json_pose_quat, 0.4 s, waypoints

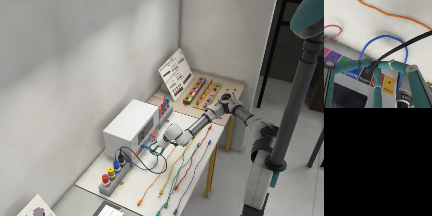R 673 -162 947, 51 -3 -86, 5 100 0, 6, tips 0 -20 198, 3 0 199, -4 1 200. Base. Camera -9 978 2341, 37 -69 -62, -88 -47 0
{"arm": {"position": [0.673, -0.162, 0.947], "rotation": [0.264, 0.026, 0.964, -0.006], "gripper": 0.006, "thumb": [0.000, -0.020, 0.198], "index": [0.003, 0.000, 0.199], "middle": [-0.004, 0.001, 0.200]}, "base": [0.000, 0.000, 0.000]}

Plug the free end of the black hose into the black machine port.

{"arm": {"position": [0.687, -0.160, 0.921], "rotation": [0.264, -0.032, 0.964, 0.011], "gripper": 0.026, "thumb": [0.000, -0.003, 0.193], "index": [-0.023, -0.014, 0.185], "middle": [0.024, -0.014, 0.185]}}
